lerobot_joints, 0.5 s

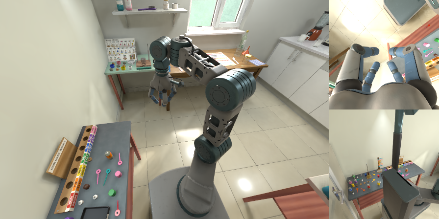R joints 38 -61 1 89 -28 90 -40, 470 49 364, 0 0 -100, 0 100 0, 43, tips 0 -31 157, 31 0 157, 0 31 157, -31 0 157. Torso joints 577. Base. Camera 18 144 788, 66 -16 -73, -23 -97 0
{"j1.pos": 38.4, "j2.pos": -60.6, "j3.pos": 0.8, "j4.pos": 89.3, "j5.pos": -28.1, "j6.pos": 90.0, "j7.pos": -39.7, "grip.pos": 27, "thumb_x.pos": 0.0, "thumb_y.pos": -31.1, "thumb_z.pos": 157.4, "index_x.pos": 30.5, "index_y.pos": 0.0, "index_z.pos": 157.4, "middle_x.pos": 0.0, "middle_y.pos": 30.6, "middle_z.pos": 157.4, "ring_x.pos": -30.5, "ring_y.pos": 0.0, "ring_z.pos": 157.4, "t1.pos": 576.6, "forward.pos": 0.0, "left.pos": 0.0, "turn_left.pos": 0.0}

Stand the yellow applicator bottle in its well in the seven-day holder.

{"j1.pos": 38.4, "j2.pos": -60.6, "j3.pos": 0.8, "j4.pos": 89.2, "j5.pos": -28.1, "j6.pos": 90.0, "j7.pos": -39.7, "grip.pos": 27, "thumb_x.pos": 0.0, "thumb_y.pos": -30.7, "thumb_z.pos": 157.5, "index_x.pos": 30.9, "index_y.pos": 0.0, "index_z.pos": 157.6, "middle_x.pos": 0.0, "middle_y.pos": 30.9, "middle_z.pos": 157.6, "ring_x.pos": -30.9, "ring_y.pos": 0.0, "ring_z.pos": 157.6, "t1.pos": 576.6, "forward.pos": 34.9, "left.pos": 5.3, "turn_left.pos": 18.1}
